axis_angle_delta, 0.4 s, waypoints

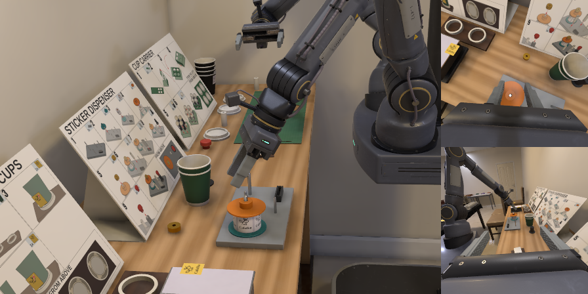R 449 -115 1074, -2 99 -15, 100 2 -3, 110. L 432 478 938, 51 17 -85, 30 -95 -1, 43. Base. Camera 237 1505 1444, 19 -90 -39, -98 -18 -7

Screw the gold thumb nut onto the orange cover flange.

right position: 0.0 0.0 0.0
left position: 5.2 0.0 2.7; rotation: -0.16 0.88 -0.45 16.4
base: 0.0 0.0 0.0
